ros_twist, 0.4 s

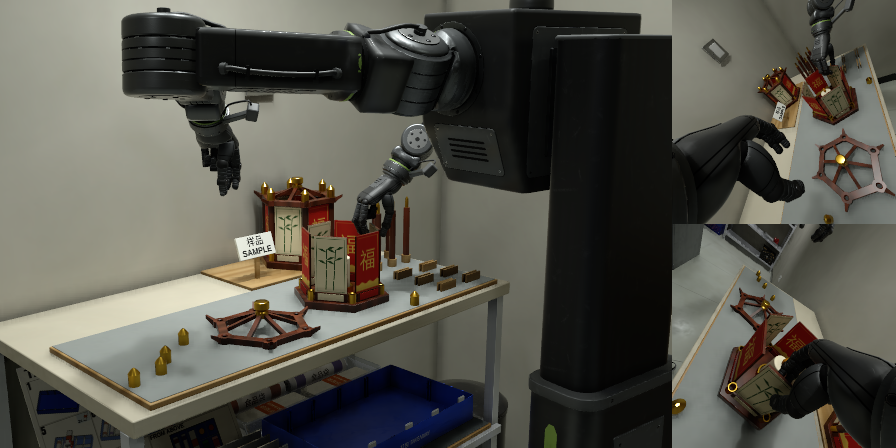R 502 -84 145, -2 0 -100, 30 95 0, 20, tips 10 24 104, 18 56 105, 4 56 105, -8 34 55, -18 33 50. L 450 275 285, 0 0 -100, -76 65 0, 43, tips 12 -11 104, 20 -67 105, 6 -67 105, -8 -34 55, -18 -33 50. Base. Camera -704 883 507, 79 -57 -22, -58 -81 0

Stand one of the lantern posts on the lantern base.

right_twist: {linear: {x: 0.000, y: -0.001, z: 0.087}, angular: {x: 0.00, y: 0.00, z: 0.00}}
right_gripper: {position: 0.020}
right_thumb: {thumb_x: 0.004, thumb_y: -0.003, thumb_z: 0.000}
right_index: {index_x: 0.005, index_y: -0.001, index_z: 0.000}
right_middle: {middle_x: 0.005, middle_y: -0.002, middle_z: 0.001}
right_ring: {ring_x: 0.000, ring_y: 0.000, ring_z: 0.000}
right_little: {little_x: 0.000, little_y: 0.000, little_z: 0.000}
left_twist: {linear: {x: 0.000, y: 0.000, z: 0.000}, angular: {x: 0.00, y: 0.00, z: 0.00}}
left_gripper: {position: 0.043}
left_thumb: {thumb_x: 0.000, thumb_y: 0.000, thumb_z: 0.000}
left_index: {index_x: 0.000, index_y: 0.000, index_z: 0.000}
left_middle: {middle_x: 0.000, middle_y: 0.000, middle_z: 0.000}
left_ring: {ring_x: 0.000, ring_y: 0.000, ring_z: 0.000}
left_little: {little_x: 0.000, little_y: 0.000, little_z: 0.000}
cmd_vel: {linear: {x: 0.000, y: 0.000}, angular: {z: 0.000}}
